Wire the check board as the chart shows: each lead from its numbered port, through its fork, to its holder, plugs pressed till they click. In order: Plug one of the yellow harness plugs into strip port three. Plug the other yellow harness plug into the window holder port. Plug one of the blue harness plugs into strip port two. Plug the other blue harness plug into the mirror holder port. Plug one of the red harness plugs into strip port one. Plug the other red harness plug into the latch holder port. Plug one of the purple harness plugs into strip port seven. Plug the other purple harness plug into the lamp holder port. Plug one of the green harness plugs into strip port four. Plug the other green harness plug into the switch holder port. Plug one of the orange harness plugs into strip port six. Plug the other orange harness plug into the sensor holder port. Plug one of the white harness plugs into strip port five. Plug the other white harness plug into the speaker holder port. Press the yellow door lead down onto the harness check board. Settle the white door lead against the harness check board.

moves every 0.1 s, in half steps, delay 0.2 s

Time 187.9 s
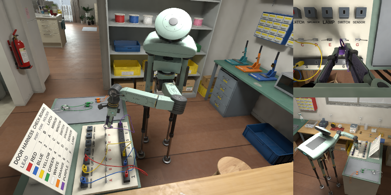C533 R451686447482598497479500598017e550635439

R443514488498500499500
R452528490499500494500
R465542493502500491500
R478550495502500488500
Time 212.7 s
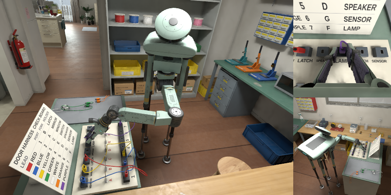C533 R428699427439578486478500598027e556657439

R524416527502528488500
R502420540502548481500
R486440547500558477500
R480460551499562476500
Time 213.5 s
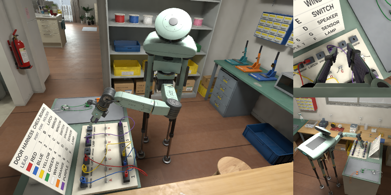C533 R430676442459590515535500594027e541640438

R479502552486560482500
R479502549484560482500
R477502551481560485500
R477502551480560487500
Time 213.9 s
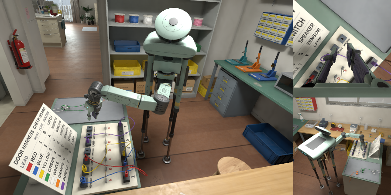C533 R426676453481596520572500570027e524636442

R479502549477558490500
R477500551476560491500
R477500551477560494500
R477502551475560496500
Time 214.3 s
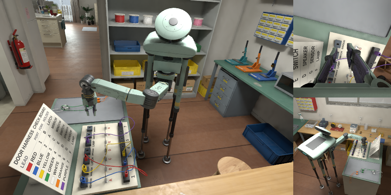C533 R421676463496599510595500532027e510631447

R477502548477558500500
R476500553476560501500
R476500550476560504500
R476500550478560508500
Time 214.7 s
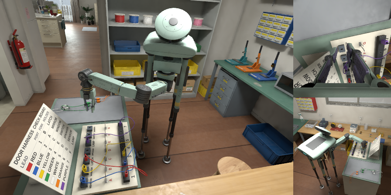C533 R416677474499600493599500489027e501627453

R476500550480558509500
R475502551480560512500
R473500553480560515500
R473502553482560516500
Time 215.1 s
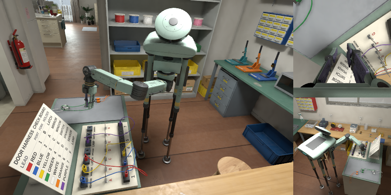C533 R411677485487597479585500448027e498625455

R473504553485558519500e501512496
R473514560488558518500
R470530573489558520500
R467548586492556519500
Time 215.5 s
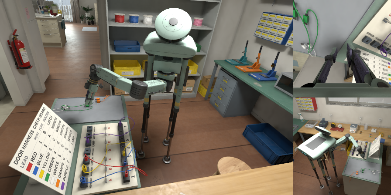C533 R405677496465591477555500416027e498626455

R471558584496542518500
R477560574498528512500
R484552559499518507500
R490536538501510506500
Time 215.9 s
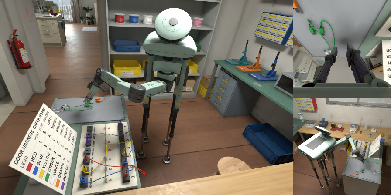C533 R399687513448585488522499402027e493633457

R496518518500506503500
hold
hold
R500516500
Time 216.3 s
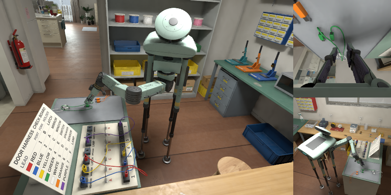C533 R398694520445583491515499401027e491636458

R500532500503500500500
R499544502e496532499
R499546502501500498500
R499542507
